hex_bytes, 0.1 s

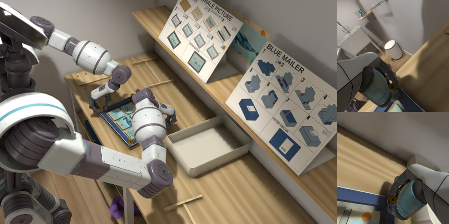R 44 1289 1285, -1 100 1, 94 1 33, 14, tips 21 40 152, 34 74 154, 8 75 154. L -290 1289 1391, 1 100 -2, 97 0 23, 13, tips 23 -41 153, 34 -74 154, 8 -75 153. Base. Camera 1342, 4 68 73, 100 -5 0

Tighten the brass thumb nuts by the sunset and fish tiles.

8058067FE805805A1AFFF8018167E77FF7F17F37FF7EC7EF7FE8057F58067FDA3EFF4800800800800800800800800800800800800
